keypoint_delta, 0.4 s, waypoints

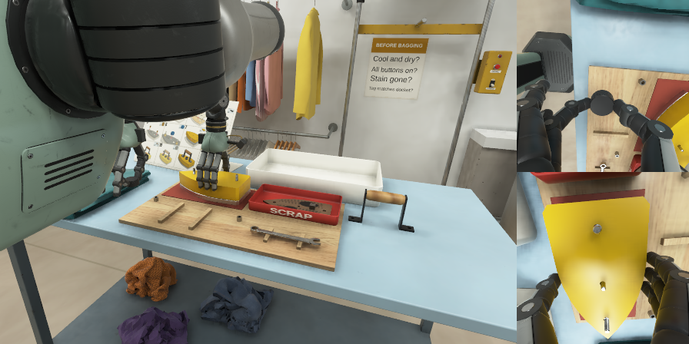R -118 344 867, 0 100 -1, -32 -1 -95, 114, tips 0 -67 145, 23 65 147, 0 64 147, -23 61 147. L -319 295 723, 1 100 0, 32 0 95, 26, tips 0 22 144, 23 -78 145, 0 -22 146, -23 -80 145. Base. Camera 417, 1 35 94, 100 -3 0

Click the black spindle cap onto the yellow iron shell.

R516455494506501512497501489t500493500i500506500m500506499r500509500 L534500526497501487505501514t500471486i500500500m500544474r500500500 B500499500
